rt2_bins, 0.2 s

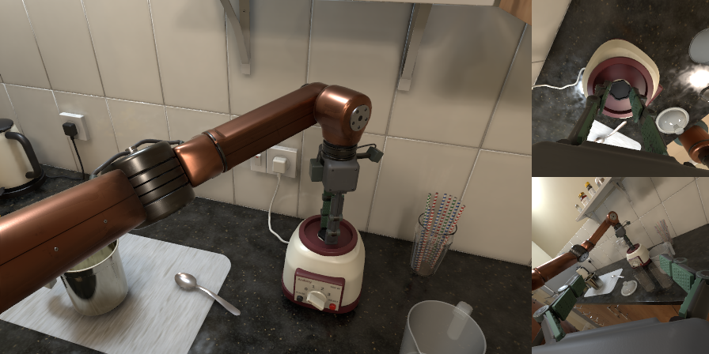R 475 -97 340, 26 96 -7, 89 -27 -36, 138. L 667 501 172, 0 0 -100, -40 -92 0, 40. Camera 280 39 672, 38 75 -53, 89 -45 1

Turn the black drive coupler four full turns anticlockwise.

0 128 128 128 128 128 128 0 128 128 128 128 128 129 156
